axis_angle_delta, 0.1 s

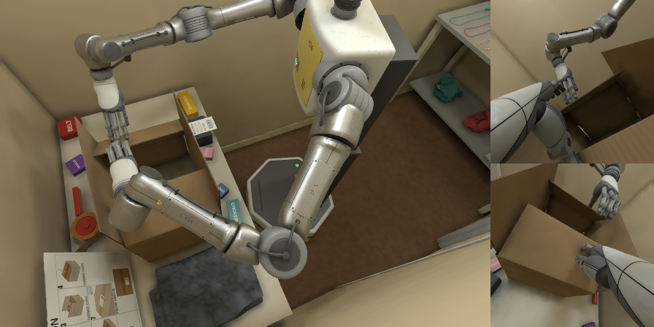R 732 18 1114, 1 -20 -98, -8 98 -20, 41, tips 30 105 101, 29 155 105, 3 169 106, -19 157 106. L 658 273 1142, 15 -36 -92, -35 85 -39, 104, tips 6 40 114, 25 -142 112, 6 -143 113, -11 -143 108. Base. Camera 383 680 1886, -6 -49 -87, -100 9 2

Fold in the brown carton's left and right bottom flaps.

right position: -0.4 0.7 -3.0; rotation: -0.75 0.02 0.66 0.9; gripper: 4.0; index: 0.0 0.0 0.0; middle: 0.5 -0.2 0.2
left position: 0.7 -1.7 -3.0; rotation: 0.95 0.31 0.00 6.2; thumb: 0.0 0.0 0.0; middle: 0.0 0.0 0.0; ring: 0.0 0.0 0.0
base: 0.0 0.0 0.0
